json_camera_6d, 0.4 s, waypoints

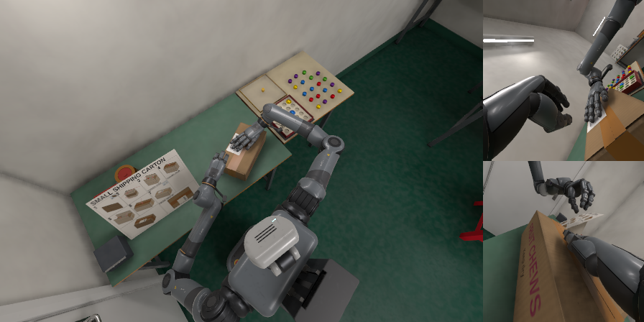R 39 -90 1240, -26 56 78, -78 35 -52, 25, tips 58 103 74, 33 139 102, 6 150 105, -22 144 97. L -83 -12 1067, 16 -48 86, -33 80 50, 14, tips 17 -32 124, 25 -62 125, 6 -62 124, -13 -41 66. Base. Camera 1968, -2 -40 -92
{"right": {"position": [0.039, -0.090, 1.240], "rotation": [0.568, 0.747, -0.346, -0.780, 0.354, -0.515], "gripper": 0.025, "thumb": [0.058, 0.103, 0.074], "index": [0.033, 0.139, 0.102], "middle": [0.006, 0.150, 0.105], "ring": [-0.022, 0.144, 0.097]}, "left": {"position": [-0.083, -0.012, 1.067], "rotation": [0.931, 0.363, 0.031, -0.328, 0.799, 0.504], "gripper": 0.014, "thumb": [0.017, -0.032, 0.124], "index": [0.025, -0.062, 0.125], "middle": [0.006, -0.062, 0.124], "ring": [-0.013, -0.041, 0.066]}, "base": [0.000, 0.000, 0.000]}

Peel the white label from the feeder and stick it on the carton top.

{"right": {"position": [0.036, -0.077, 1.250], "rotation": [0.570, 0.745, -0.345, -0.781, 0.362, -0.509], "gripper": 0.027, "thumb": [0.057, 0.104, 0.074], "index": [0.033, 0.142, 0.098], "middle": [0.005, 0.151, 0.103], "ring": [-0.022, 0.144, 0.097]}, "left": {"position": [-0.089, -0.010, 1.046], "rotation": [0.931, 0.363, 0.031, -0.328, 0.799, 0.503], "gripper": 0.013, "thumb": [0.017, -0.032, 0.123], "index": [0.025, -0.062, 0.125], "middle": [0.006, -0.062, 0.125], "ring": [-0.013, -0.041, 0.067]}, "base": [0.000, 0.000, 0.000]}
